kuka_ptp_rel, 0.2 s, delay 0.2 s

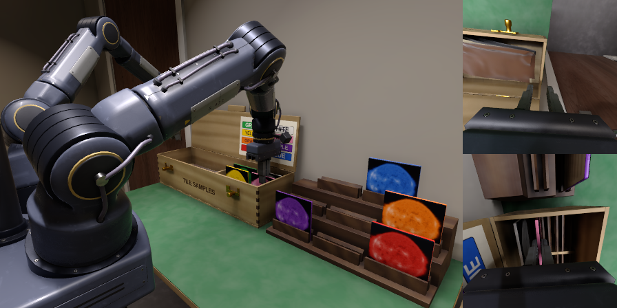R joints -2 66 24 63 -46 67 -53, 599 -67 108, 0 0 -100, -100 0 0, 6. L joints 3 42 -30 72 7 51 -28, 585 414 187, 21 0 -98, 0 100 0, 28. Torso joints 571. Base. Camera -38 -610 412, 66 71 -25, 73 -68 -3

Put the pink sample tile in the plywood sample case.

R: GRIP(21.3)
